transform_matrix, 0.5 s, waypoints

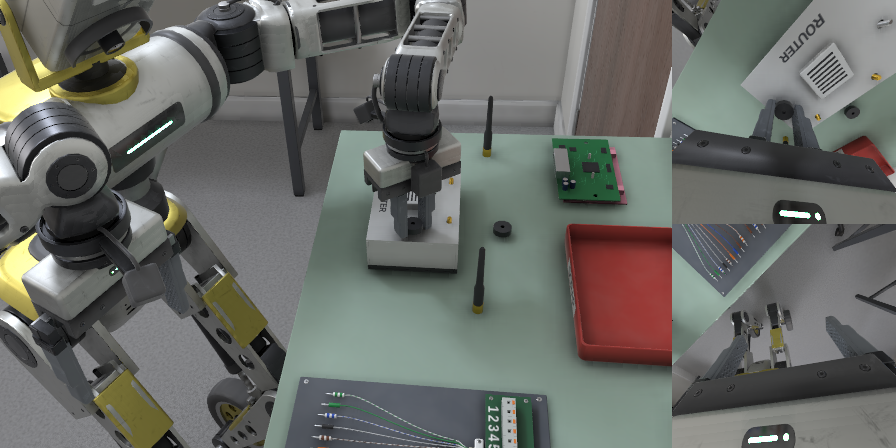R 301 -221 213, 0 0 -100, 0 -100 0, 110. L 362 181 76, 0 0 -100, 52 86 0, 25. Base. Camera 733 -459 725, -46 60 -66, 82 56 -7
right matrix: 1.000 -0.001 0.000 0.301 -0.001 -1.000 0.000 -0.221 0.000 0.000 -1.000 0.213; gripper: 0.110
left matrix: -0.857 0.516 0.003 0.362 0.516 0.857 0.001 0.181 -0.002 0.002 -1.000 0.076; gripper: 0.025
base: 0.000 0.000 0.000

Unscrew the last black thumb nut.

right matrix: 1.000 -0.001 0.000 0.301 -0.001 -1.000 0.001 -0.221 0.000 -0.001 -1.000 0.213
left matrix: -0.868 -0.496 0.005 0.362 -0.496 0.868 -0.004 0.181 -0.002 -0.006 -1.000 0.076; gripper: 0.017
